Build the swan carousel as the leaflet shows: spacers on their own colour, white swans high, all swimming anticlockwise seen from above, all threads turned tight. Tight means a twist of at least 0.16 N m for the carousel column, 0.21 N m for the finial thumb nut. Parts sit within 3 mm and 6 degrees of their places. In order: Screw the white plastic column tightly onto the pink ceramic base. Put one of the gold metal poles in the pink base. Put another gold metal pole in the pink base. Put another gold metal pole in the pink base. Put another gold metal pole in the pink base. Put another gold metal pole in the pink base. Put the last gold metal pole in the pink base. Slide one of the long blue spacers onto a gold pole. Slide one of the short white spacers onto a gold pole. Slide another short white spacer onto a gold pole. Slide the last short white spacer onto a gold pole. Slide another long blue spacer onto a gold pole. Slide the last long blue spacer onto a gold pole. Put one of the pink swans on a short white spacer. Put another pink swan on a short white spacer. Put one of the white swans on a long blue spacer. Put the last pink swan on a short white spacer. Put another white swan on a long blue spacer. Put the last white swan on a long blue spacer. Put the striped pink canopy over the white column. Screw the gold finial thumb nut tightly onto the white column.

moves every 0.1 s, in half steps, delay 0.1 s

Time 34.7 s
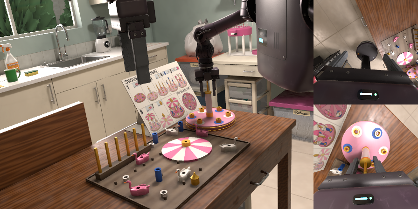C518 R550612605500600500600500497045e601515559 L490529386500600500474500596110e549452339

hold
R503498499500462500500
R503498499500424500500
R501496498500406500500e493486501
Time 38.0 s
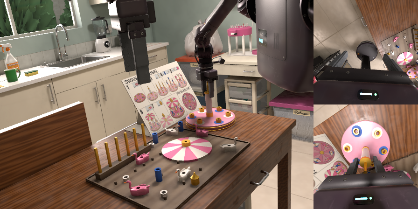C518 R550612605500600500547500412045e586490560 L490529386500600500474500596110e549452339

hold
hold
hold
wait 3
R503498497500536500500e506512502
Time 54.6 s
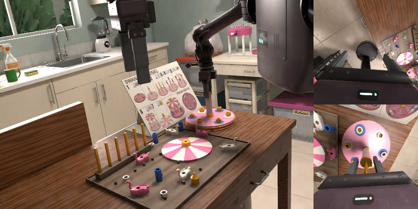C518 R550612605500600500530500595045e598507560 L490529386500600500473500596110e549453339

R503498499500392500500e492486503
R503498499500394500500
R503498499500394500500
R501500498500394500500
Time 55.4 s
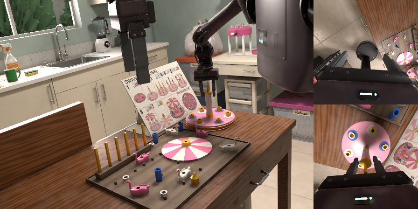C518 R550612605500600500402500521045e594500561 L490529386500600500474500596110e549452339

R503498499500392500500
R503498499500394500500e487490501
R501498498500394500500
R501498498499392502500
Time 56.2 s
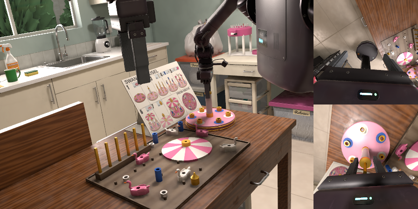C518 R550612605500600500483500401045e589493561 L490529386500600500474500596110e549452339

R501498498
hold
hold
R503498497500500500480
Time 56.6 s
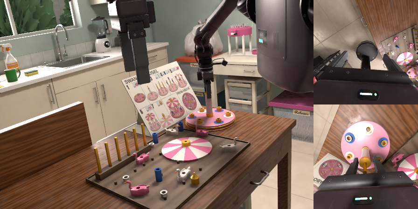C518 R550612605500600500501500400045e588493561 L490529386500600500473500596110e549453339

hold
R503498499
hold
hold
hold
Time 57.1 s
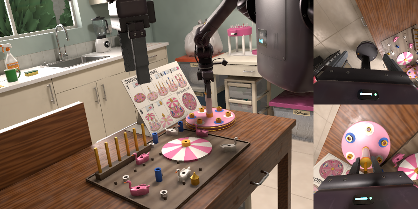C518 R550612605500600501502501400033e588493560 L490529387500600500474500596110e549452339

hold
hold
R502498494500544500500
R502498494500588500500e510518502
R502498494500604500500
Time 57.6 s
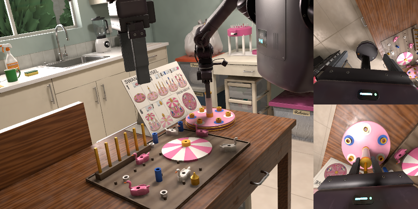C518 R550612605500600501479501402033e588493561 L490529387500600500473500596110e549453339

R502498494500608500500
R502498494500608500500
R502498494502608501500e513522501
R502498494502610501500
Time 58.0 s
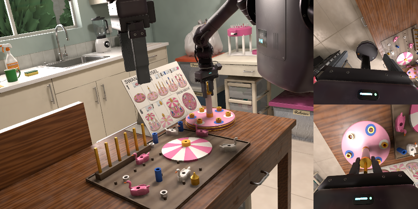C518 R550612605500600500414500449033e591496561 L490529387500600500473500596110e549453339

R502498494500610500500
R502498494500608500500
R502498494500608500500
R502498496500610500500e511520500
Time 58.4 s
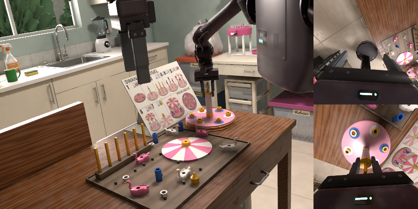C518 R550612605501600500404500529033e594500561 L490529387500600500473500596110e549453339

R502498496500608500500
R502498496502608501500
R502498496502608501500
R502498496501608503500e512524498
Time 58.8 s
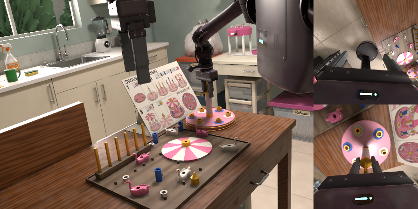C518 R550612605501600500457500590033e596503560 L490529386500600500473500596110e549453339

R502496496501610503500
R502496496502610501500
R502496496502608501500
R502496496502608501500e508522497
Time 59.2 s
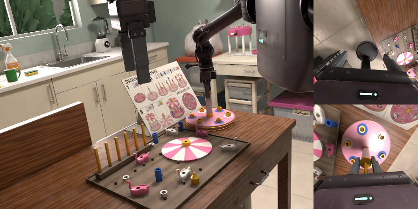C518 R550613605500600499538501593033e598508560 L490529387500600500474500596110e549453339

R502496496502608501500
R502496496502606501500
R502496496502600501500e505526498
R502496496500570500500
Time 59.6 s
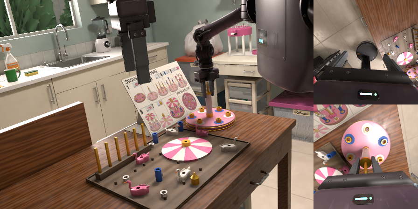C518 R550613605500600500593500537033e600512559 L490529387500600500473500596110e549453339

R501496498500538500500
R503496499500518500500
hold
hold
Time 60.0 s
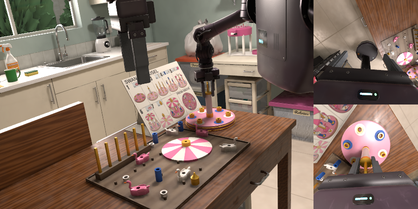C518 R550613604500600500599500514033e601515559 L490529386500600500473500596110e549453339

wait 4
R502496501
hold
hold
R502496501502504501513
hold
hold
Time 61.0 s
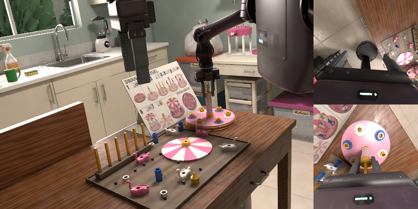C518 R550613605500600500599500514033e601515559 L490529386500600500473500596110e549453339

R501496498500502500500
hold
hold
hold
hold
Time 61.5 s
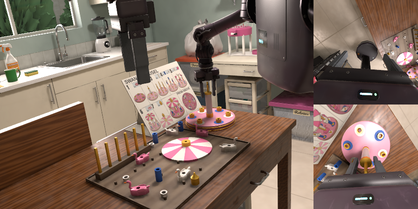C518 R550612605500600500599500513046e601515559 L490529386500600500474500596110e549453339

hold
hold
hold
R503500497
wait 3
R501478498e500488500
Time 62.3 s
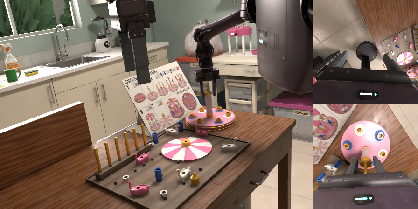C518 R550613605500600500599500513046e601515559 L490529386500600500473500596110e549453339

R502456496e504478502
R502444490500496500500e509468499
R500440480500492500500e510458496
R489448454500484500500e511454494
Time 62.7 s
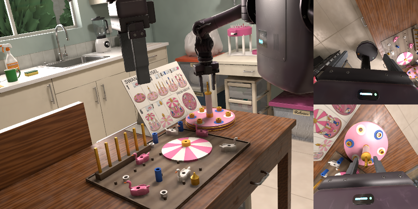C518 R550603604500600500599500515046e603510558 L490529386500600500473500596110e549453339

R472458432500476500500e504448495
R455470422500468500500e489452500
R438480422500464500500e471470507
R424490427498464499500
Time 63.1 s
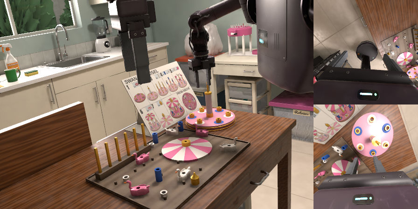C518 R542595589500600501594500535046e604499557 L490529386500600500473500596110e549453339

R416496436498462499500
R414500442500462500500
R413504444500464500500
R413508444500464500500
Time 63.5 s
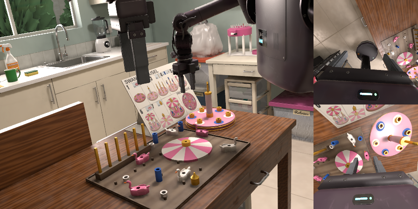C518 R523594575500600500580500560046e593500561 L489529387500600500474501596110e549452339

R413510444500462500500
R415514445500462500500
R414516442499464502500
R415518440500464500500
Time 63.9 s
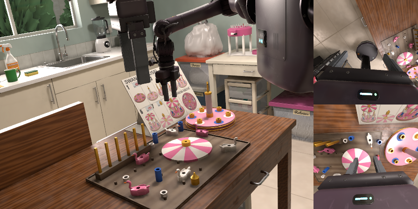C518 R502598563500600500559500581046e575506563 L490529386500600500473500596110e549452339

R416520441502462501500
R419520440502464501500e408528476
R422520439499466502500
R432518445499470502500
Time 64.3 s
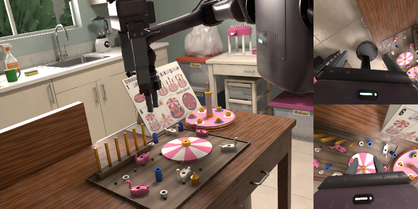C518 R483603550500600500534500594046e555514559 L490529386500600500473500596110e549453339

R451520457500476500500
R472520473502484501500
R488518486
R498516495499498502500
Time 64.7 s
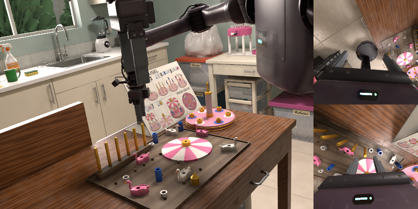C518 R473608542501600500519499598046e543518554 L489529386500600500473500596110e549453339

R501512498
R503506499
hold
hold
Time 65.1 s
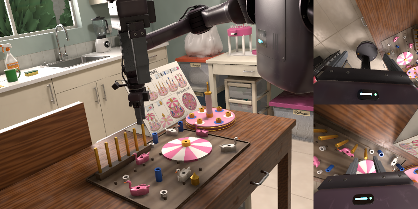C518 R473610542500600500518500598046e542519553 L490529386500600500474500596110e549453339

hold
R503504499
R504516500
R505532498
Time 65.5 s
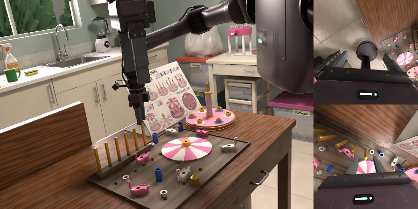C518 R473611542500600500518500598046e542519553 L490529386500600500473500596110e549453339

R503544497
R501546498
R501542498
R503526499
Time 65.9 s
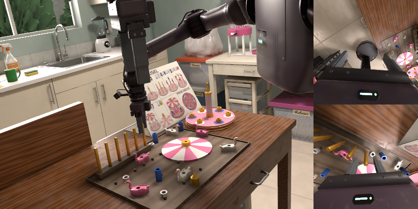C518 R473621542500600500518500598046e540522552 L490529386500600500474500596110e549453339

R503510497
R503502497
hold
hold
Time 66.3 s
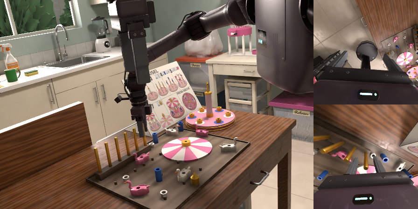C518 R473624542500600500518500598046e540524551 L490529386500600500473500596110e549453339

hold
R503498499500500500460
R503498499500500500460
R503498499500500500460
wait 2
R503496499502500501465
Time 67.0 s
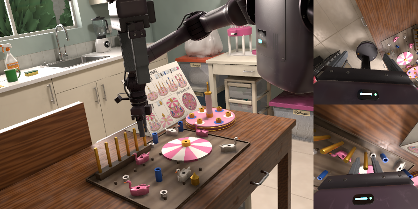C518 R473624542500600500518500598028e540524551 L490529386500600500474500596110e549453339

hold
R501498498500500500500
hold
hold
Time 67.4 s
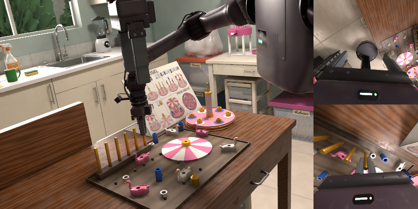C518 R473624542500600500518500598011e540524551 L490529386500600500474500596110e549453339

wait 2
R503484499
R503466499
R504448500
R506436500
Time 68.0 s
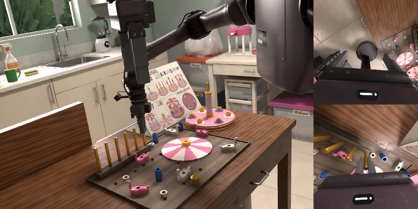C518 R473621542500600500518500598011e540523552 L490529386500600500473500596110e549453339

R517438516
R530448532
R549460553
R562466569
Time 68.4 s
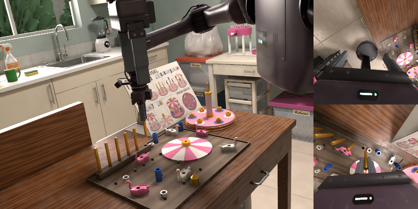C518 R476608546500600500518500598011e546518555 L490529386500600500473500596110e549453339

R570474577
R571480580
R571486580
R569490579
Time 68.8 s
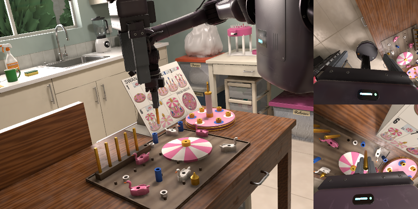C518 R491603563500600500518500598011e561512561 L490529387500600500474500596110e549453339

R569494579
R571496580
R571500580
R571502580
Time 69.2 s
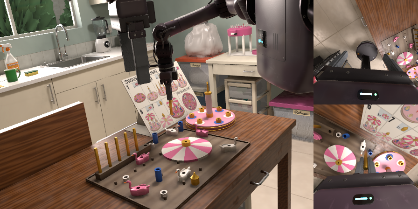C518 R506601581500600500518500598011e573507563 L490529386500600500473500596110e549453339

R571504580
R571506578e517498501
R569506579e510506502
R569508579
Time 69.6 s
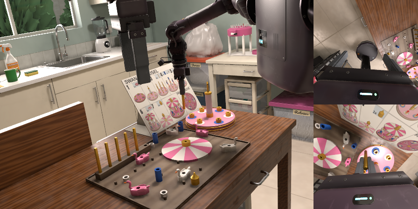C518 R522603600500600500518500598011e579505563 L490529386500600500474500596110e549453339

R569510579
R568510574
R558510563
R546512550
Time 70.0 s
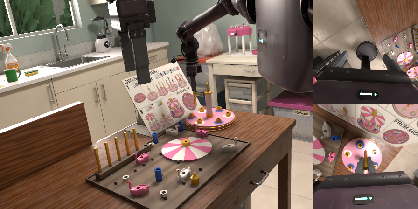C518 R537606617500600500518500598011e579506563 L490529386500600500474500596110e549452339

R529512529
R514512513
R506512502
R503512499
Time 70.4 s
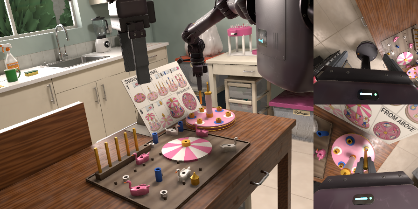C518 R543609625500600500518500598011e574508563 L490529386500600500474500596110e549452339

hold
R503500497
hold
hold
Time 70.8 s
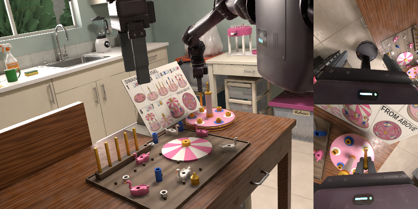C518 R544611626500600500518500598011e573509563 L490529386500600500473500596110e549452339

R502498496
R502502496
R502506496
R503508497
R503510497
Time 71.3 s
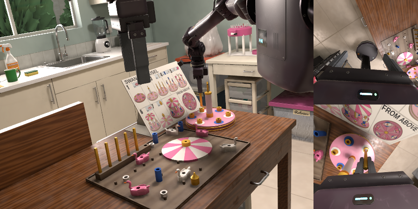C518 R544612625500600500518500598011e573509563 L490529386500600500474500596110e549452339

R503508499
R503508499
R503508497
R502508496
